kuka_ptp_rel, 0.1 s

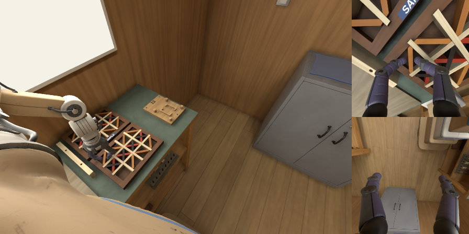R joints -15 133 18 136 -56 26 67, 263 -374 343, 0 0 -100, 0 100 0, 126, tips 0 -74 146, 0 74 147. L joints 18 78 -59 103 -53 -22 -122, 193 493 32, -3 3 -100, 68 -73 -4, 16, tips 0 17 145, 0 -16 146. Torso joints 624. Base. Head 31 49. Camera 81 42 691, 56 34 -75, 52 -85 0

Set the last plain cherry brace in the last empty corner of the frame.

L: PTP_REL {A1 0.18, A2 0.93, A3 0.25, A4 1.42, A5 -0.62, A6 0.11, A7 0.93}
L: GRIP(18.3)
